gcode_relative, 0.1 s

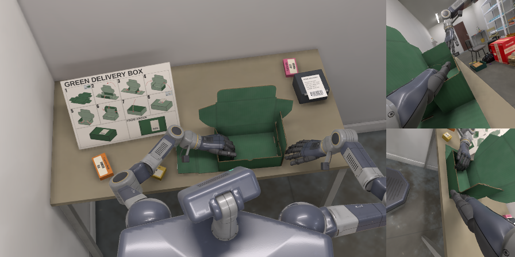R 456 -321 877, -9 -17 -98, 43 88 -20, 28, tips 56 104 74, 26 140 102, 4 154 101, -17 144 97, -40 122 85. L 518 -6 811, -14 -49 -86, -17 87 -47, 0, tips 55 -104 75, 21 -67 125, 4 -66 126, -12 -67 122, -36 -71 109. Base. Camera -439 0 2539, 53 6 -84, 5 -100 -5

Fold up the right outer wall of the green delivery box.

T1 G91 G1 X0.0 Y0.0 Z0.0 A0.0 B0.0 C0.0 S30.7
